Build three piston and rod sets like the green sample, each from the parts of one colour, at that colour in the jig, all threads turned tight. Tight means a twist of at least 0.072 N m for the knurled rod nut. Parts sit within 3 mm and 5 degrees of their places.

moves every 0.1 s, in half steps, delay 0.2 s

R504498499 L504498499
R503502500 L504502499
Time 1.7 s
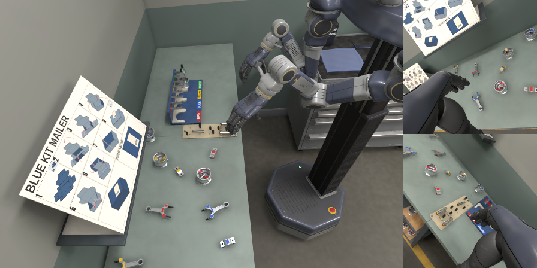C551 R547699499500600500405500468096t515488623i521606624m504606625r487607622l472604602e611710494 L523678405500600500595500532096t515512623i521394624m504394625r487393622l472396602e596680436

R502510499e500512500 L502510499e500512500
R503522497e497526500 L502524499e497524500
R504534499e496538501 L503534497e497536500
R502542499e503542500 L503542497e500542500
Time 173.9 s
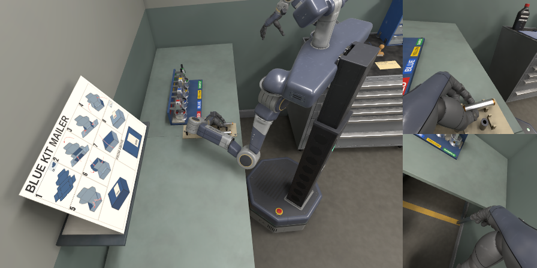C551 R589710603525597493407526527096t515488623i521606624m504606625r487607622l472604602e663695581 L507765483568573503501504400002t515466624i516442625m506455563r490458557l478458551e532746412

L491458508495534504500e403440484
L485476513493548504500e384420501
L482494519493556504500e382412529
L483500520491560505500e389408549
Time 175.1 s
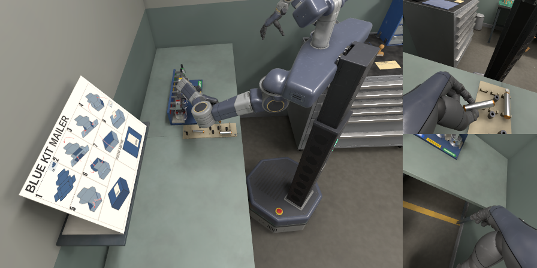C551 R589710603525597493407526527096t515488623i521606624m504606625r487607622l472604602e663695581 L496755490521575437412486454002t515466624i516442625m507455563r490458556l478458551e485701440

L488500511501560510500e509454572
L487502509502562511500e512462559
L485502508504562510500e512466550
L487500506502560509500
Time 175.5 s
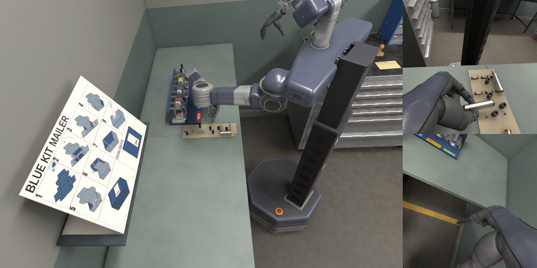C551 R589710603525597493407526527096t515488623i521606624m504606625r487607622l472604602e663695581 L492756493485574434402478498002t515466624i516442625m507455563r490458556l478458551e486689458

L487500506505560509500
L486502505507562508500
L483500505508562506500e502474506
L483500505510560505500e500470500
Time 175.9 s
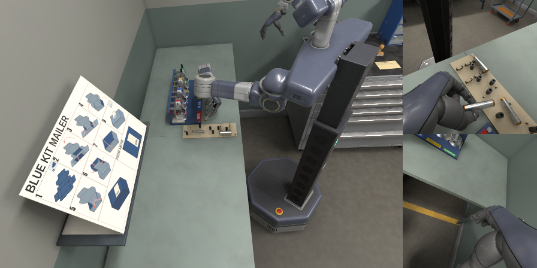C551 R589710603525597493407526527096t515488623i521606624m504606625r487607622l472604602e663695581 L487756496452573452414471542002t515466624i516442625m507455563r490458556l478458551e488682466

L483500505510560505500e498470491
L481502503510560505500e495472483
L480500501511560504500e492476473
L480500501510560502500e488488462
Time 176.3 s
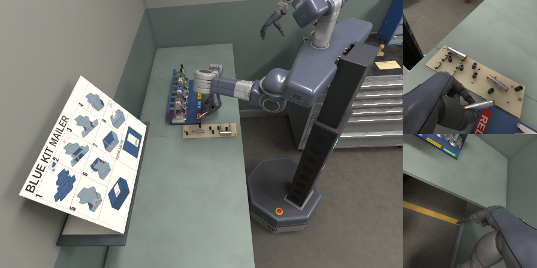C551 R590710603525597493407526527096t515488623i521606624m504606625r487607622l472604602e663695581 L482757499433573484443464574002t515466624i516442625m507455563r490458556l478458551e488676465

L477502501510560502500e490484461
L473506502510558502500
L467508502508550503500
L463514500505530503500
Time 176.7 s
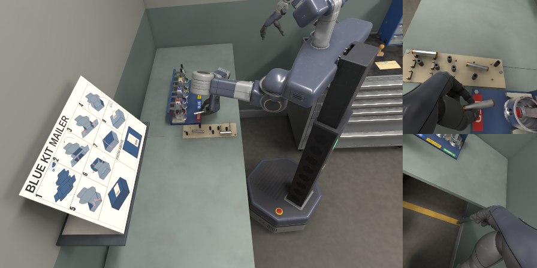C551 R589710603525597493407526527096t515488623i521606624m504606625r487607622l472604602e663695581 L478757501432572517477458588002t515466624i516442625m507455563r490458556l478458551e485672458

L462518499503512500500
L476514500
L493504498
hold
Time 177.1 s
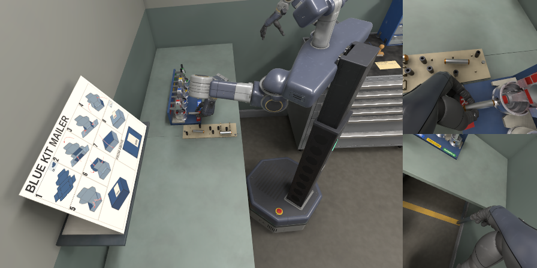C551 R589710603525597493407526527096t515488623i521606624m504606625r487607622l472604602e663695581 L470760503438570536500454589002t515466624i516442625m507455563r490458556l478458551e484671451

hold
hold
L497498497500498503500
L495496497501496504500
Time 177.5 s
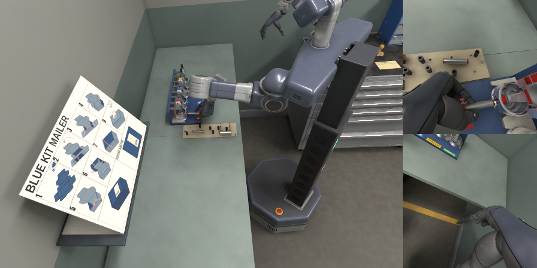C551 R589710603525597493407526527096t515488623i521606624m504606625r487607622l472604602e663695581 L469761503438570536500454589002t515466624i516442625m507455563r490458556l478458551e484671451

L493498498
L490498498501498502500
L490498498
L490498498
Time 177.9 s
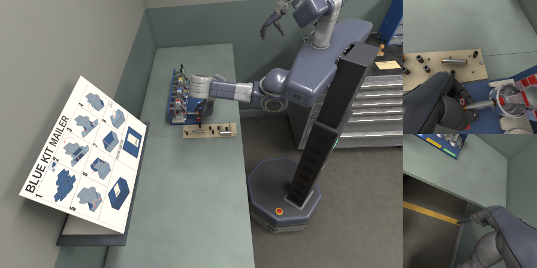C551 R589710603525597493407526527096t515488623i521606624m504606625r487607622l472604602e663695581 L468760503436568535499453588002t515466624i516442625m507455563r490458556l478458551e484671451

hold
hold
hold
L497500497
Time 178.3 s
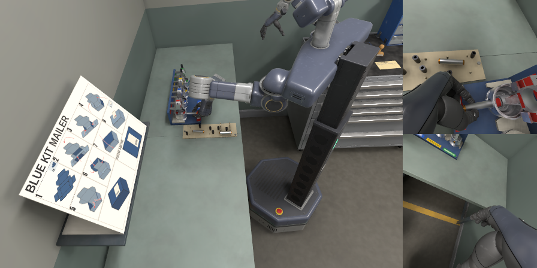C551 R589710603525597493407526527096t515488623i521606624m504606625r487607622l472604602e663695581 L466760503436568535499453588002t515466624i516442625m507455563r490458556l478458551e484671451

L493500498
L490500498
L490498498500498500500
L489498499
L489500499t503483494
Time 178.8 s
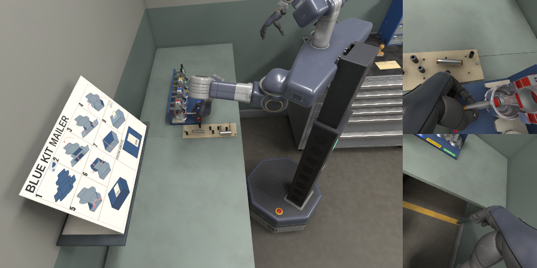C551 R589710603525597493407526527096t515488623i521606624m504606625r487607622l472604602e663695581 L465760503436568535499453588002t515466624i516442625m507455563r490458556l478458551e484671450

L490500498
L490498498
L487498498
L487500498
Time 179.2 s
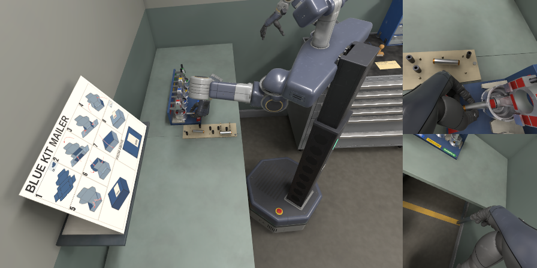C551 R589710603525597493407526527096t515488623i521606624m504606625r487607622l472604602e663695581 L463760503435568535498453588002t515466624i516442625m507455563r490458556l478458551e484671450

L489500499
L490500498
L493500498
hold
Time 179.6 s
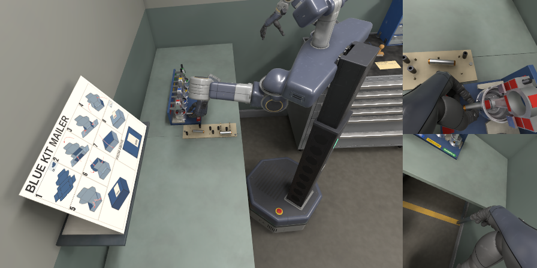C551 R589710603525597493407526527096t515488623i521606624m504606625r487607622l472604602e663695581 L460760503435568535498453588002t515465624i516441625m507455563r490458556l478458551e484671450

hold
Lt502486495i502513495
Lt501494498i501506498
Lt500501500i500499500
Lt500502500i500498500
Lt500503500i499497500
Lt500504500i499496500
Lt500505500i499495500m500501504r500500503l501502502
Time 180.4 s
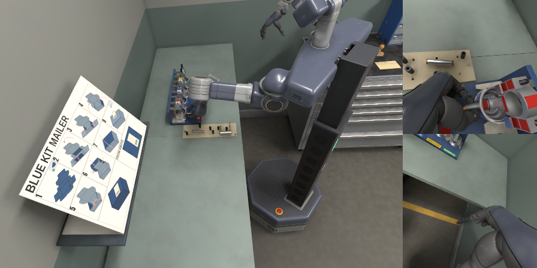C551 R589710603525597493407526527096t515488623i521606624m504606625r487607622l472604602e663695581 L459760503435568535498453588005t515467624i516440626m507455562r490458556l478458551e484672449

Lt500503500r500501504l500501503
Li500498500m500501508r500503504l501502505
Lm500500505r500502505l500500504
Lr500500504l500501502
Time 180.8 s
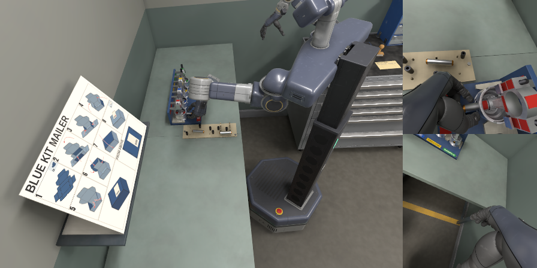C551 R589710603525597493407526527096t515488623i521606624m504606625r487607622l472604602e663695581 L459760503435568535498453588011t515472624i515435626m507456564r490458558l478459552e484672449

L516498497m500500502r500500504l500500502e502494509
L533498498m500500502
L537496502r500500502l500500502
L530492511m500500502
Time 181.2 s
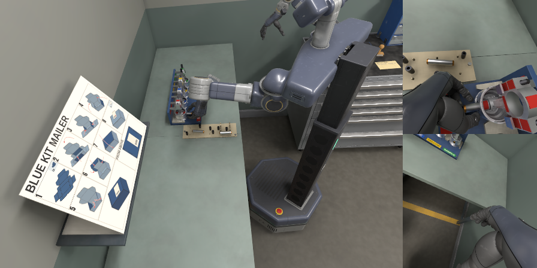C551 R589710603525597493407526527096t515488623i521606624m504606625r487607622l472604602e663695581 L460760503435568535498453588012t515472624i515434626m507456570r490460564l478460557e484671450

L516490515m499500502
L500488518l501501501
L488490513
L477496504m500500501
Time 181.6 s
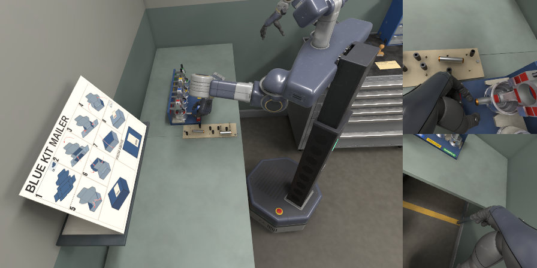C551 R590710603525597493407526527096t515488623i521606624m504606625r487607622l472604602e663695581 L466759505435568535498453588012t515472624i515434626m507457573r490460566l478460559e484671453

L475498498
L479498497
L487498498i500502499
hold
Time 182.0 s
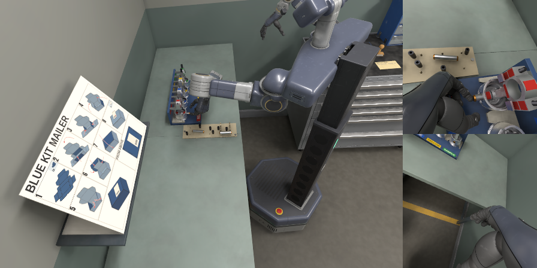C551 R589710603525597493407526527096t515488623i521606624m504606625r487607622l472604602e663695581 L462758507435568535498453588012t515472624i515433626m506457574r490460566l479461559e484671453

hold
hold
L526492496500498500500t500498500i500501500
L550486493500492497500t500496499i500502499
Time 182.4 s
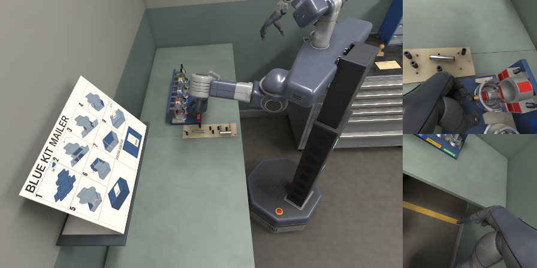C551 R589710603525597493407526527096t515488623i521606624m504606625r487607622l472604602e663695581 L460758507435568535498453588012t515472624i515434625m506457574r490460566l479461559e484671453

L551488485502472487500t501488497i501510497m500500498r500500498l500499498e502498509
L538492477506452479500t500498500i500501500m500499500r499500500l500499500
L526494472506442476500t501492498i501507499m500500498r500500499l500500499
L521496469505440475500t499506502i499495502m500500501r500500501l500500501
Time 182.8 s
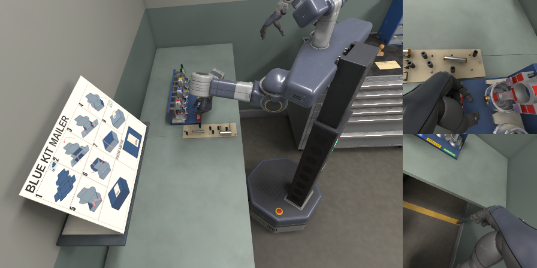C551 R589710603525597493407526527096t515488623i521606624m504606625r487607622l472604602e663695581 L467756506435569531492453588008t515470624i515436624m506457574r490460566l479461559e485670454

L519496470506440473500m500500501r500500501e495516476
L519494470507440475500l500500501e495516473
L519494470506440476500e495518470
L519496470505440475500e495524464
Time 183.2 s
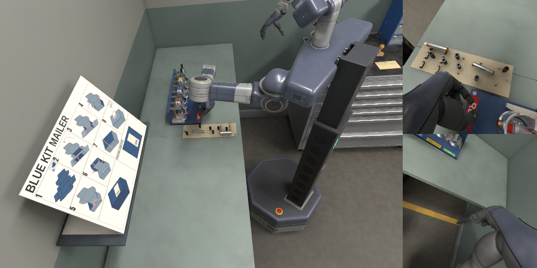C551 R589710603525597493407526527096t515488623i521606624m504606625r487607622l472604602e663695581 L474755499442582504443456569006t515468624i515438625m506457573r490460565l479461559e484673449

L516496470505440475500e497520457
L518496469506440476500
L516496467506442476500
L516496467507442475500
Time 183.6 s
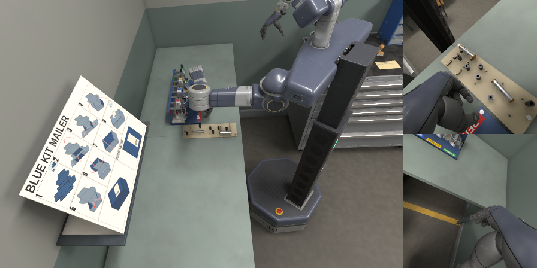C551 R589710603525597493407526527096t515488623i521606624m504606625r487607622l472604602e663695581 L479755492462591485411468533009t515470625i515436625m506456574r490460566l478461559e483677441

L516498467507440475500e507526438
L516498467505440475500e511520437
L518498466505440475500e518524429
L517498464506442476500e525528419
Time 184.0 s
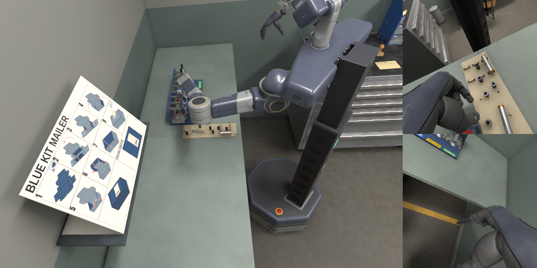C551 R589710603525597493407526527096t515488623i521606624m504606625r487607622l472604602e663695581 L483754485488597478402486489009t515470625i515436625m506456574r490460566l478461559e483683427

L518496463506442476500e531528420
L519498464506440476500e538528419
L518500463506440473500e547532420
L520498462506442473500e555532420
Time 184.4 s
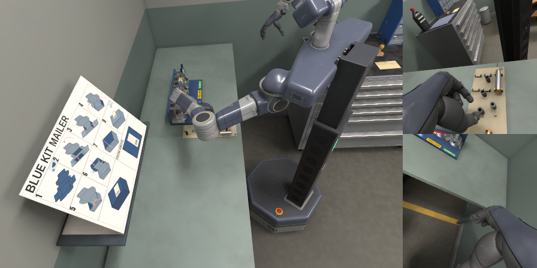C551 R589710603525597493407526527096t515488623i521606624m504606625r487607622l472604602e663695581 L488754478516597483416504446009t515470625i515436625m506456574r490460566l478461559e489688410

L521498463506442476500e565526419
L521500463506440476500e575526421
L521500463505440475500e582524426
L522502465506444476500e587524435
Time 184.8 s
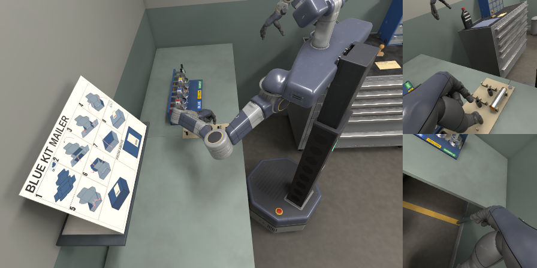C551 R589710603525597493407526527096t515488623i521606624m504606625r487607622l472604602e663695581 L492753470539592500450521416009t515470625i515436625m506456574r490460566l478461559e501694391

L526512475505456482500e577522451
L527520485502470487500e559522470
L517516495502484493500e531514486
Le510506496
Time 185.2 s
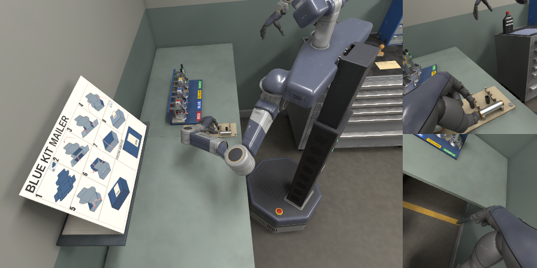C551 R589709602525597493407526527096t515488623i521606624m504606625r487607622l472604602e663695582 L498754464550584522492529405009t515470625i515436625m506456574r490460566l478461559e519700377

hold
hold
L511516504
L521532508498502501500
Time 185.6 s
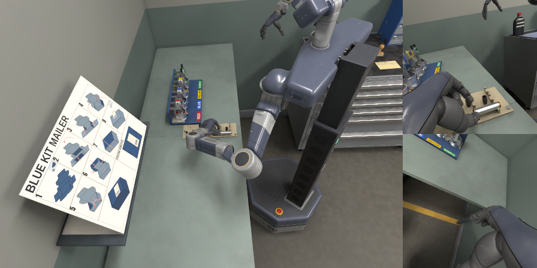C551 R589710603525597493407526527096t515488623i521606624m504606625r487607622l472604602e662695582 L500756464551582526500530405009t515470625i515436625m506456574r490460566l478461559e523702375

L523538511
L522532510
L514518504
L506506500
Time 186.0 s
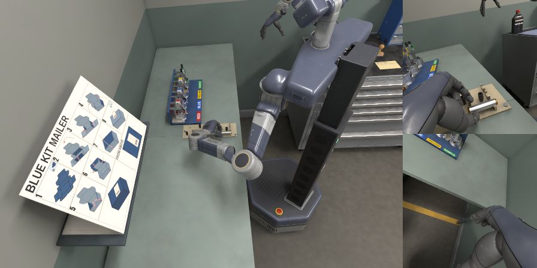C551 R589710603525597493407526527096t515488623i521606624m504606625r487607622l472604602e662695582 L503762466551582525499530405009t515470625i515436625m506456574r490460566l478461559e524705376

hold
hold
Lt500494500i500503500
Li500504500
Lt500498499i500504500
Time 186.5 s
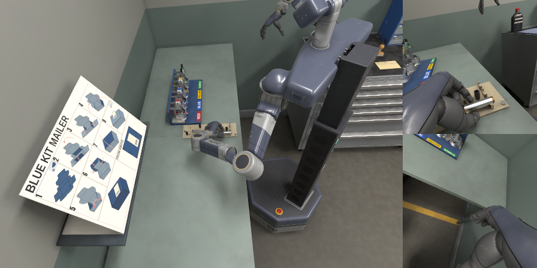C551 R589710603525597493407526527096t515488623i521606624m504606625r487607622l472604602e662695582 L504764466550583525499530405009t515471625i515436625m506456574r490460566l478461559e525707376

Lt500499499i500505500
Lt501492498i501504499
Lt501486497i501509497m500500498r500500498l501500498
Lt502480495i503513495m500500497r500500497
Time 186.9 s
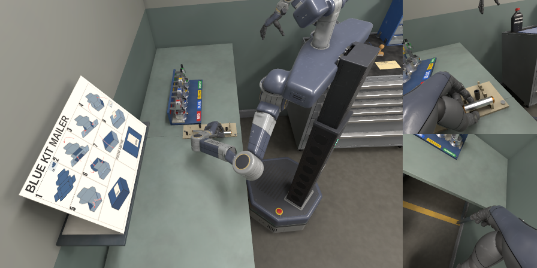C551 R589710602525597493407526527096t515488623i521606624m504606625r487607622l472604602e662695582 L504764466550583525499530404007t515470625i515438626m506456574r490460566l478461559e525707376

Lt502480494i503514495m500500497r500500497l501500497
Lm500500497r500500497l501500497
Lm500500497r500500497
Lm500500497r500500497l500500498
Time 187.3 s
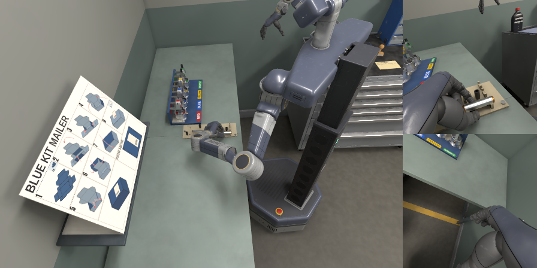C551 R589710602525597493407526527096t515488623i521606624m504606625r487607622l472604602e662695582 L504764466550583525499529404006t515469625i517440625m506456572r490460563l479461557e525706376

Lm500500497r500500497l500500498
Lm500500497l500500498
Lm500500497r500499497l500499498
Lm500500497l500499498
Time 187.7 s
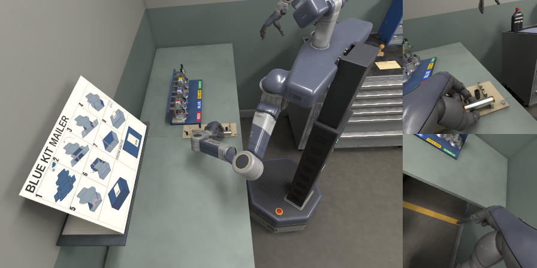C551 R589710603525597493407526527096t515488623i521606624m504606625r487607622l472604602e662695582 L504764466550583525499529404006t515469625i517440626m506456567r490460560l479461554e525706376

Lm500500497
Lm500499498r500499499l500499499
Ll500499499
Lm500499499r499499499l500499499
Lr499499499
hold
Lr500499499
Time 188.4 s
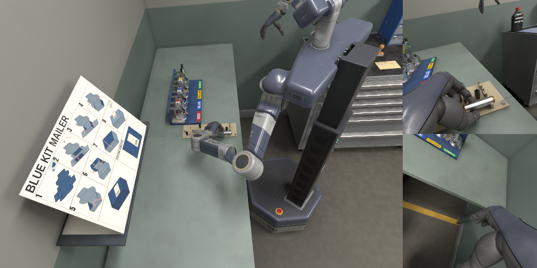C551 R589710603525597493407526527096t515488623i521606624m504606625r487607622l472604602e662695582 L504764466550583525499529404007t515469625i517440626m506455563r490458556l478458551e525706376

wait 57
L503476500e496484495
L501454502500502500500e492472494
L495450510497516503500t501484495i501514495e461468510
L491458524493534504500t502484495e425470536
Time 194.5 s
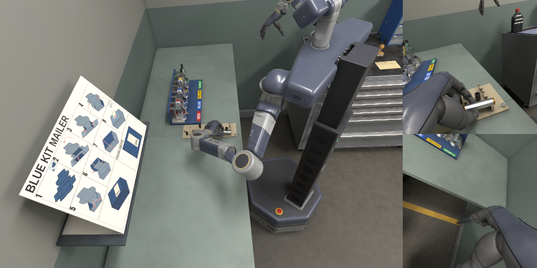C551 R589710603525597493407526527096t515488623i521606624m504606625r487607622l472604602e662695582 L504763466550583525499529404002t515465624i517441625m506455563r490457556l478458551e524705376

L485476537488548505500e396472567
L480494544487556506500e387476593
L481500546487560506500e393480612
L484500546487560506500e408478620
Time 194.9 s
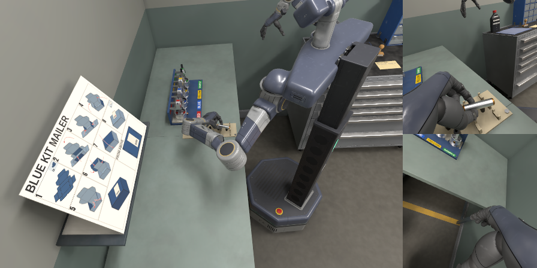C551 R589710603525597493407526527096t515488623i521606624m504606625r487607622l472604602e662695582 L502754472552585505471522407002t514465624i516440625m506455562r490457556l478458551e510698383

L487500546487560509500e423478628
L487500546487560509500e440482635
L487500546488560511500e455484637
L488500545488560511500e471482634
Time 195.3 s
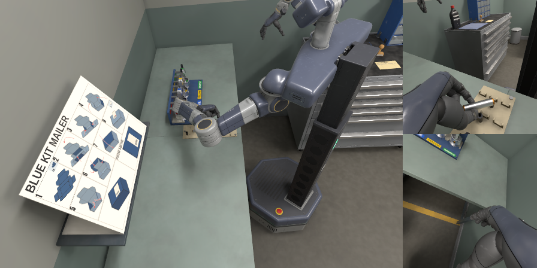C551 R589710603525597493407526527096t515488623i521606624m504606625r487607622l472604602e663695582 L497755481542587474432511428002t514465624i516440625m506455562r490457556l478458551e490693409

L490500543489562512500e484482634
L489500542493562514500e496484623
L489500542496560514500e507484611
L489500539498560515500e515480599
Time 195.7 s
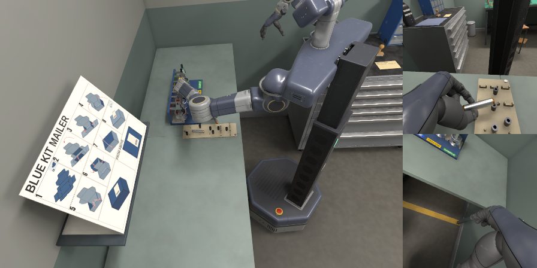C551 R589710603525597493407526527096t515488623i521606624m504606625r487607622l472604602e663695581 L494755489521586454408501460002t514465624i516440625m506455562r490457556l478458551e483689438

L490502538499560517500
L489502536502560517500
L488500535503560516500
L488500535506562513500e519480552
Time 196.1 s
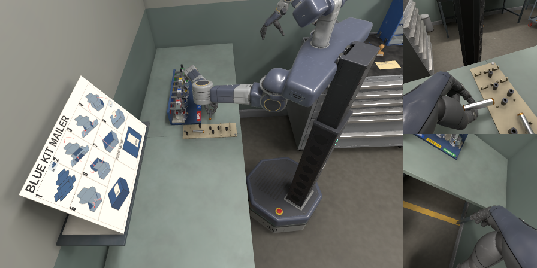C551 R589710603525597493407526527096t515488623i521606624m504606625r487607622l472604602e663695581 L490755499484585450401488511002t514464624i516440625m506455562r490457556l478458551e486686459

L489502533508562512500e517478541
L488500532511560512500e512476529
L487500530512560511500e508478515
L484500530514560509500e504480507
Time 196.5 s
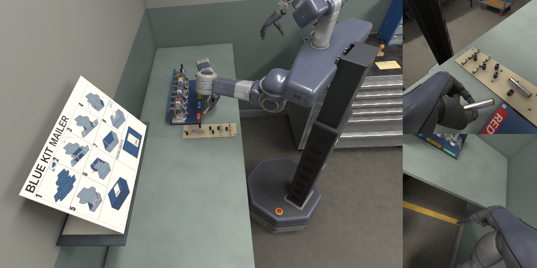C551 R590710603525597493407526527096t515488623i521606624m504606625r487607622l472604602e663695581 L486756508456584469419477553002t514464624i516440625m506455562r490457556l478458551e490682470

L482502529515560508500e500480500
L482502529514560507500e498476491
L482500529514560507500e496478490
L480502528515560508500e494480484
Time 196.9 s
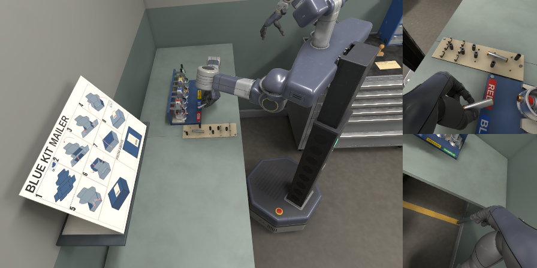C551 R589710603525597493407526527096t515488623i521606624m504606625r487607622l472604602e663695581 L482756517443582502452465581002t514464624i516440625m506455562r490457556l478458551e490677472

L474506528514556507500e492486478
L469508525512550505500e492492478
L462514514508532503500
L463518503504512502500
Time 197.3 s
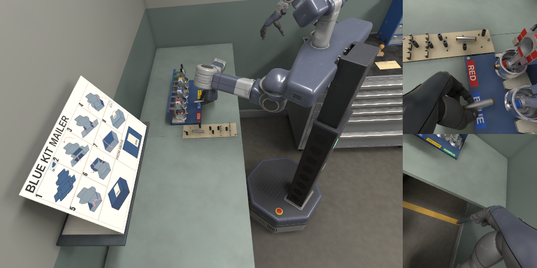C551 R590710603525597493407526527096t515488623i521606624m504606625r487607622l472604602e663695581 L476757525447577534492455589002t514464624i516440625m506455562r490457556l478458551e489672468

L477512498
L493504498
hold
hold
